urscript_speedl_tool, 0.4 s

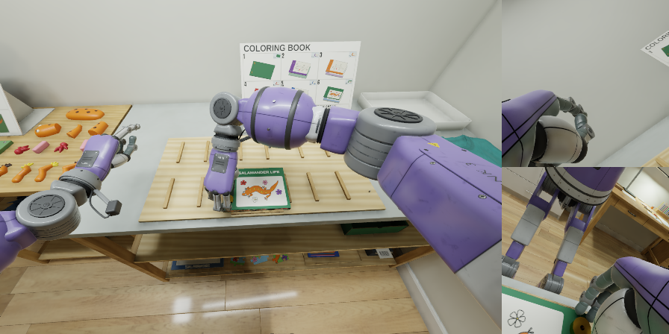R -59 415 247, -1 100 0, -25 -1 -97, 26, tips 15 26 125, 24 67 125, 6 67 125, -10 40 66. L -320 344 355, 3 66 75, -3 75 -66, 0, tips 33 -78 95, 29 -110 121, 5 -40 64, -10 -38 59. Base. Head -3 49. Camera 458, 0 76 65, 100 0 0

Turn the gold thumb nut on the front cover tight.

speedl(in_tool([0.000, 0.001, 0.000, -0.01, 0.00, -0.09]), a=5) # right
rq_move(188) # right
set_thumb([0.000, 0.000, 0.000]) # right
set_index([0.000, 0.000, 0.000]) # right
set_middle([0.000, 0.000, 0.000]) # right
set_ring([0.000, 0.000, 0.000]) # right
speedl(in_tool([0.000, 0.000, 0.000, 0.00, 0.00, 0.00]), a=5) # left
rq_move(255) # left
set_thumb([0.000, 0.000, 0.000]) # left
set_index([0.000, 0.000, 0.000]) # left
set_middle([0.000, 0.000, 0.000]) # left
set_ring([0.000, 0.000, 0.000]) # left
set_base([0.000, 0.000, 0.000])
set_head([0.00, 0.00])
